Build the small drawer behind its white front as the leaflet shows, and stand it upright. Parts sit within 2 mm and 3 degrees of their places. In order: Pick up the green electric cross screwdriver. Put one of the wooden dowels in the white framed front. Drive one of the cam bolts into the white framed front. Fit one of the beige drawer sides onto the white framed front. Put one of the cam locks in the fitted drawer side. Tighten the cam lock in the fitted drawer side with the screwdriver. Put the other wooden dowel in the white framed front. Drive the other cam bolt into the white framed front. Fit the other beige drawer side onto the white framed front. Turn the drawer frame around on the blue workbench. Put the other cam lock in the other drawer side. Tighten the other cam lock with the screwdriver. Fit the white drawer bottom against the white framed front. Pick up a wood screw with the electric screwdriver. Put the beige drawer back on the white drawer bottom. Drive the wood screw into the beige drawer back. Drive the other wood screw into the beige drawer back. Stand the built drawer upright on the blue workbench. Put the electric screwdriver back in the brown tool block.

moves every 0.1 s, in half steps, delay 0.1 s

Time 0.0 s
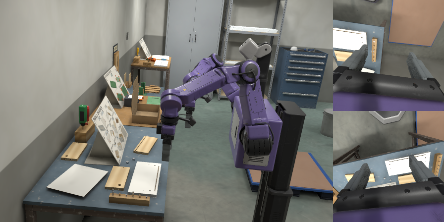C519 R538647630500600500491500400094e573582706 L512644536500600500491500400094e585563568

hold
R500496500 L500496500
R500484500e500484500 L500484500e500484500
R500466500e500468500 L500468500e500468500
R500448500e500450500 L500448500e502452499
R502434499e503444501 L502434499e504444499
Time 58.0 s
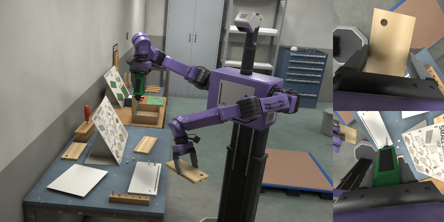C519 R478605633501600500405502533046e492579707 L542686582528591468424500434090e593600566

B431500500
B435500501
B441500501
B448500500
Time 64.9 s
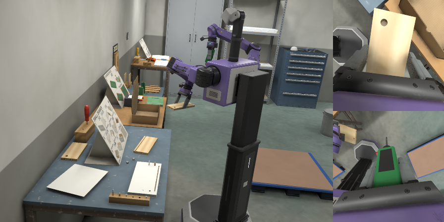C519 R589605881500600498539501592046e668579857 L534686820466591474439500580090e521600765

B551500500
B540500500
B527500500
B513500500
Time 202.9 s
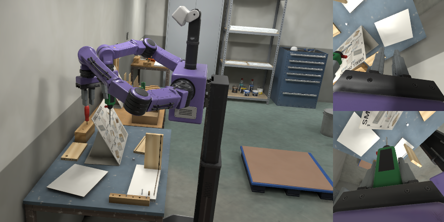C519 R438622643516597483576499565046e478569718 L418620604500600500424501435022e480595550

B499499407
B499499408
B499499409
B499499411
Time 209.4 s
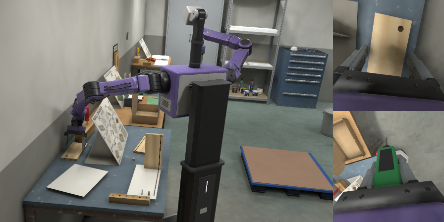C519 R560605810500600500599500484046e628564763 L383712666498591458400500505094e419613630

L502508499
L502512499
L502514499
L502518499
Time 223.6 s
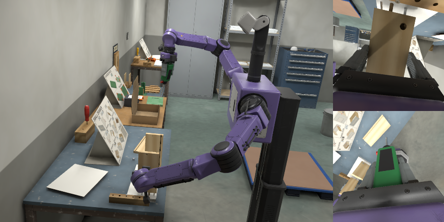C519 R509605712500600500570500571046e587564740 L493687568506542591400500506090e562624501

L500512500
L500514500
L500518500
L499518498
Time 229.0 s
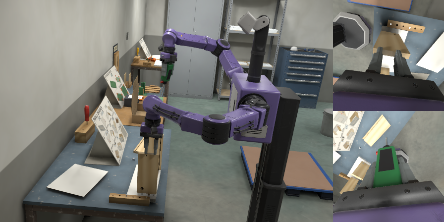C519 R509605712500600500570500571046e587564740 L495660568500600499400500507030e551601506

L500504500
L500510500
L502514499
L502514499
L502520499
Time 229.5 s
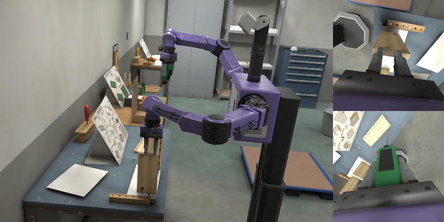C519 R509605712500600500570500571046e587564740 L495660568500600499400500507030e551602506

L499524498
L499528498
L499530498
L501530497
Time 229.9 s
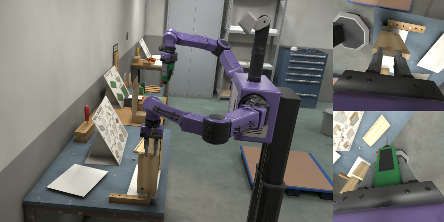C519 R509605712500600500570500571046e587564740 L495661568500600499400500507030e551602506

L501530497
L501530497
L499532498
L499534498
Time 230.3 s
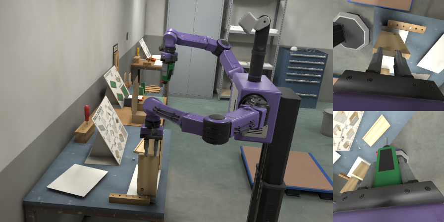C519 R509605712500600500570500571046e587564740 L495662568500600499400500507030e550602506

L499534498
L501536497
L501536497
L501538497
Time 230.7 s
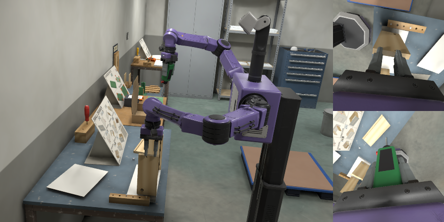C519 R510605712499600500570500571046e587564740 L495662568500600499400500507030e550602506

L499538498
hold
hold
hold
L501538497
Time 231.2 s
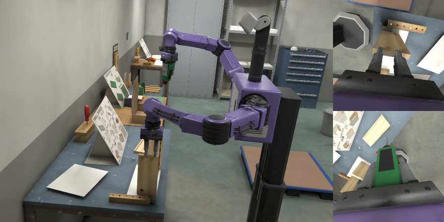C519 R510605712499600500570500571046e587564740 L495663569500600499400500507030e550603507

L501540497
L501542497
L501544497
hold
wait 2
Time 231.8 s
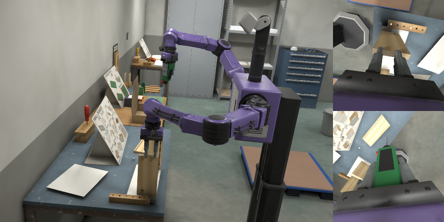C519 R510605712499600500570501571046e587564740 L495663569500600499400500507030e550603506

L498544497
hold
L499546496
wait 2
L501522497
L501500497
L499476503500504500500
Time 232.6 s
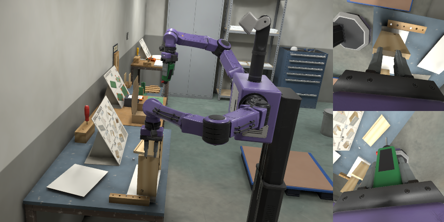C519 R510605712499600500570501571046e587564740 L495664568500600499400500507030e550603507

L500458512501510502500
L501454531501522502500
L504466550501536502500
L501484564500546500500
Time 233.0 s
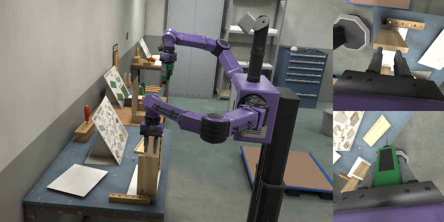C519 R509605712500600500570500571046e587564740 L495658571500600499401500513030e550601507

L497496569500550500515
L495500568502550499500
L497500569502550499500
L499498568500550500500
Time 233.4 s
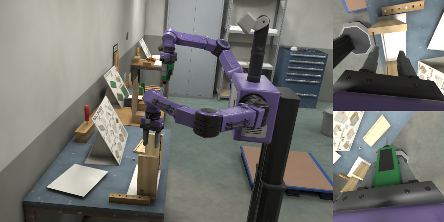C519 R509605712500600500570500571046e587564740 L494657582500600499408500540045e544599513

L503498570500550500500
L500500569500550500500
L500500569500552500500e470500549
L497500569501552502500
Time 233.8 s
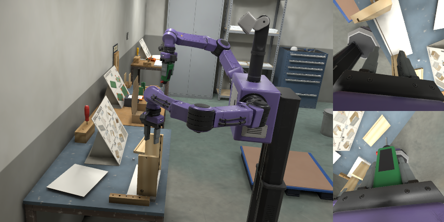C519 R509605712500600500570500571046e587564740 L494657593500600499423501564045e538597521

L499500568503552501500
L499498568503550501500
L500498569502550499500
L500498569500550500500
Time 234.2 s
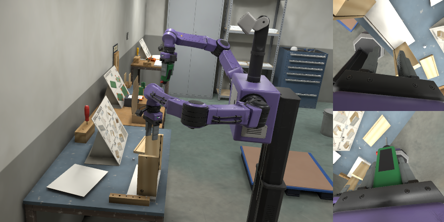C519 R509605712500600500570500571046e587565740 L494657604500600500445500583045e534597529

L500500569500550500500
L500500569501550502500
L499498568501550502500
L499498568501550502500
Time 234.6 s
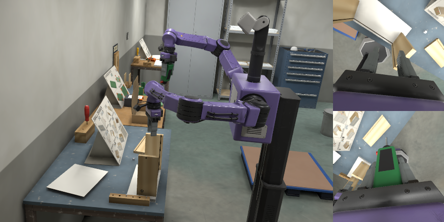C519 R509605712500600500570500571046e587565740 L494657615500600500470500595045e530596539

L499500568501550502500
L500508562502546499500
L500516555502540499500
L500516536500528500500
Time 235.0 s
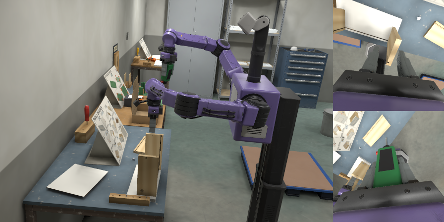C519 R509605712500600500570500571046e587565740 L494657626500600500497500600045e528595549

L500512519
hold
hold
hold
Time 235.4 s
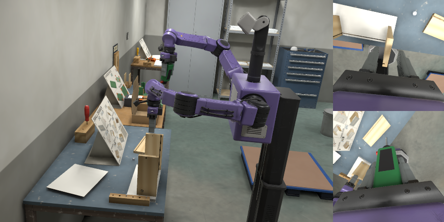C519 R509605712500600500570500571046e587565740 L494659630500600500507500600045e527596553

hold
L500524500
L499550498503500501500
L501574497
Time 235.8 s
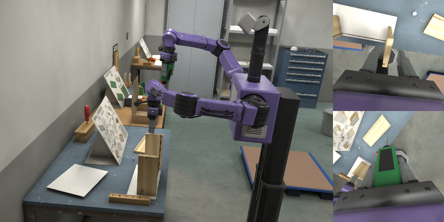C519 R509605712500600500570500571046e587565740 L493660630500600500507500600045e527596553

L501584497
L502588499
L500584500
L500560500
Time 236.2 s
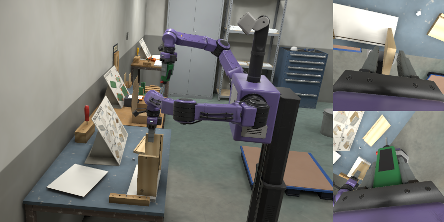C519 R509605712500600500570500571046e587565740 L493674630500600501507499600045e527603553

L502532499
L502510499
L502502499500500500460
L502500499500500500460
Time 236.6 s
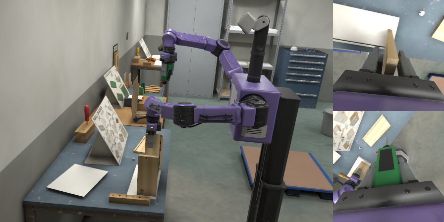C519 R509605712500600500570500571046e587565740 L493680630500600501507499600045e527607554

L500500500500500500464
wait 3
L502482506
L503464515
L511446521500506500500
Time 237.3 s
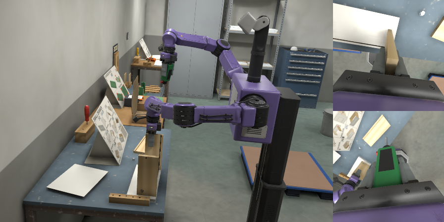C519 R509605712500600500570500571046e587565740 L493680630500600501507499600019e527607554

L520436520497512499500
L541434516494526502500
L555440512494536502500
L568450508494546502500
